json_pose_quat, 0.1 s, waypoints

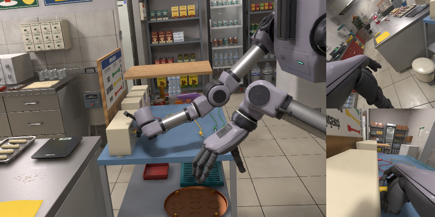R 626 -405 40, 39 -38 -84, -50 -85 15, 0, tips 9 38 105, 22 56 108, 5 45 63, -12 42 56, -28 40 51. L 409 290 185, 0 0 -100, -100 0 0, 96, tips 15 12 123, 26 -105 124, 5 -106 125, -16 -106 122, -40 -102 103. Base. Camera 585 1001 596, -6 -95 -30, -99 9 -9
{"right": {"position": [0.626, -0.405, 0.040], "rotation": [0.144, 0.931, -0.228, 0.247], "gripper": 0.000, "thumb": [0.009, 0.038, 0.105], "index": [0.022, 0.056, 0.108], "middle": [0.005, 0.045, 0.063], "ring": [-0.012, 0.042, 0.056], "little": [-0.028, 0.040, 0.051]}, "left": {"position": [0.409, 0.290, 0.185], "rotation": [0.001, 0.707, -0.707, -0.001], "gripper": 0.096, "thumb": [0.015, 0.012, 0.123], "index": [0.026, -0.105, 0.124], "middle": [0.005, -0.106, 0.125], "ring": [-0.016, -0.106, 0.122], "little": [-0.040, -0.102, 0.103]}, "base": [0.000, 0.000, 0.000]}

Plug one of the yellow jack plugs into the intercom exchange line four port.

{"right": {"position": [0.634, -0.405, 0.043], "rotation": [0.142, 0.931, -0.225, 0.249], "thumb": [0.019, 0.058, 0.094], "index": [0.020, 0.033, 0.091], "little": [-0.027, 0.039, 0.052]}, "left": {"position": [0.412, 0.289, 0.186], "rotation": [0.000, 0.707, -0.707, 0.000]}}
